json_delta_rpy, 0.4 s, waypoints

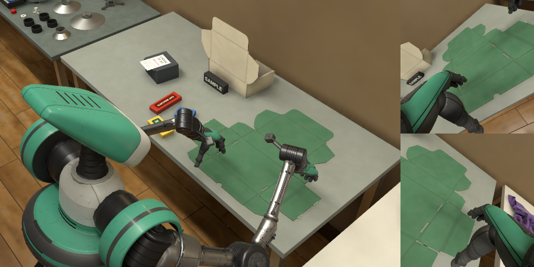R 647 -194 889, -12 9 -99, 99 1 -12, 96, tips 15 -12 123, 21 106 124, 4 106 125, -13 107 122, -28 104 102. L 523 71 880, -6 -4 -100, -100 0 6, 96, tips 15 12 123, 21 -106 124, 4 -106 125, -13 -107 122, -28 -104 102. Base. Camera -272 -783 2066, 48 55 -68, 76 -65 1

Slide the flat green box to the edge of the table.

{"right": {"position": {"x": 39.9, "y": -1.9, "z": -30.9}, "rotation": {"roll": 0.0, "pitch": 1.6, "yaw": 0.0}, "index": {"index_x": 0.0, "index_y": -0.1, "index_z": 0.0}}, "left": {"position": {"x": 92.2, "y": 82.4, "z": -14.0}, "rotation": {"roll": -2.0, "pitch": 2.9, "yaw": 0.2}}, "base": {"forward": 0.0, "left": -0.1, "turn_left": 0.0}}
